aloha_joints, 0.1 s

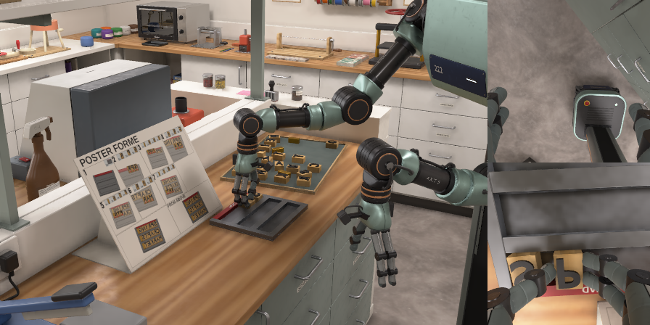R joints 35 3 56 4 -90 -46, 598 -262 29, 1 2 -100, 72 69 2, 25, tips 0 -21 145, 12 21 147, -12 21 147. L joints 17 8 97 9 -114 91, 497 282 107, 0 0 -100, 0 -100 0, 126, tips 0 75 145, 12 -74 147, -12 -74 147. Torso joints 846. Base. Camera 1085 1268 760, -28 -89 -36, -95 30 0
[0.305, 0.142, 1.685, 0.149, -1.988, 1.589, 1.00, 0.000, 0.075, 0.145, 0.012, -0.074, 0.147, -0.012, -0.074, 0.147, 0.610, 0.056, 0.975, 0.066, -1.575, -0.797, 0.20, 0.000, -0.021, 0.145, 0.012, 0.021, 0.147, -0.012, 0.021, 0.147, 0.846, 0.000, 0.000, 0.000]

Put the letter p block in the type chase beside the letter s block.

[0.305, 0.142, 1.684, 0.149, -1.987, 1.588, 1.00, 0.000, 0.075, 0.145, 0.012, -0.074, 0.147, -0.012, -0.074, 0.147, 0.608, 0.059, 0.977, 0.068, -1.577, -0.799, 0.09, 0.000, -0.012, 0.142, 0.012, 0.012, 0.145, -0.012, 0.012, 0.145, 0.846, 0.000, 0.000, 0.000]
